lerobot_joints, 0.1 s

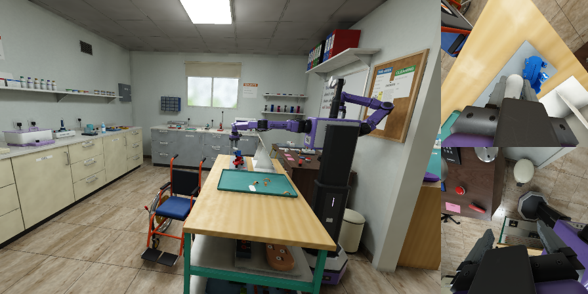R joints 156 52 64 112 90 128 -100, 362 -200 460, 0 0 -100, -94 -35 0, 94. L joints 99 95 71 57 -55 -97 20, 319 765 131, 0 0 -100, 48 -87 0, 36. Torso joints 823. Base. Camera -1487 776 523, 97 7 -22, 8 -100 5
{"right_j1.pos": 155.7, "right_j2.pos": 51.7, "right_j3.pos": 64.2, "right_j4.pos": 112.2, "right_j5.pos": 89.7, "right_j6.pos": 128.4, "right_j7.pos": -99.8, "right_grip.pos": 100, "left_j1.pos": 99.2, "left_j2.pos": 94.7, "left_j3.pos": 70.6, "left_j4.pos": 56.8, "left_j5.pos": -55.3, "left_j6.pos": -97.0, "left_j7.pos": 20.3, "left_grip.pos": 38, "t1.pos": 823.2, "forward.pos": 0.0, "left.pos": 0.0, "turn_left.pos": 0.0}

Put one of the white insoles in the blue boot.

{"right_j1.pos": 155.9, "right_j2.pos": 51.9, "right_j3.pos": 64.2, "right_j4.pos": 112.4, "right_j5.pos": 89.7, "right_j6.pos": 128.5, "right_j7.pos": -99.8, "right_grip.pos": 100, "left_j1.pos": 99.3, "left_j2.pos": 95.1, "left_j3.pos": 70.7, "left_j4.pos": 57.3, "left_j5.pos": -55.5, "left_j6.pos": -97.0, "left_j7.pos": 20.4, "left_grip.pos": 28, "t1.pos": 823.2, "forward.pos": 45.2, "left.pos": -0.1, "turn_left.pos": -0.1}
